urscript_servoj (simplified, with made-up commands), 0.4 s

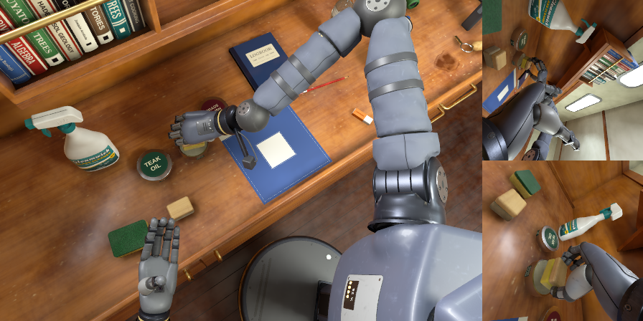R joints -47 113 21 125 22 -36 62, 517 -331 73, 32 -27 -91, 86 48 16, 55, tips 15 11 125, 21 80 125, 4 82 125, -12 74 122, -27 76 110. L joints 24 17 -31 98 -45 48 -110, 482 -27 249, -21 -51 84, -39 83 41, 96, tips 15 12 123, 21 -106 124, 3 -106 125, -12 -107 122, -28 -105 102. Torso joints 683. Camera 364 0 868, 1 -35 -94, -98 -21 6
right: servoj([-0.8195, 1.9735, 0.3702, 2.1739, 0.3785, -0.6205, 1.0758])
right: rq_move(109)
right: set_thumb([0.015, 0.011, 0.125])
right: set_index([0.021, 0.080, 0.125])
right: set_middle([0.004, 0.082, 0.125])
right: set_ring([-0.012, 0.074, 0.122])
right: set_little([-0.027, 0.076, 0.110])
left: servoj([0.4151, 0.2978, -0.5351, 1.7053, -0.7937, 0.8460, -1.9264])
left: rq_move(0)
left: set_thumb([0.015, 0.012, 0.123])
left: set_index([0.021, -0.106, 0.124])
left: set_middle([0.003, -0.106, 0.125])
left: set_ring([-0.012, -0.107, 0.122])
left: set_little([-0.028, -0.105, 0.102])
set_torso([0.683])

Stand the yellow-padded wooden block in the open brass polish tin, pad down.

right: servoj([-0.9094, 1.9703, 0.4115, 2.1567, 0.3040, -0.6251, 1.1229])
right: rq_move(149)
right: set_thumb([0.016, 0.040, 0.120])
right: set_index([0.020, 0.062, 0.123])
right: set_middle([0.004, 0.070, 0.123])
left: servoj([0.4159, 0.2977, -0.5357, 1.7042, -0.7940, 0.8459, -1.9258])
left: set_thumb([0.015, 0.013, 0.123])
left: set_middle([0.003, -0.107, 0.125])
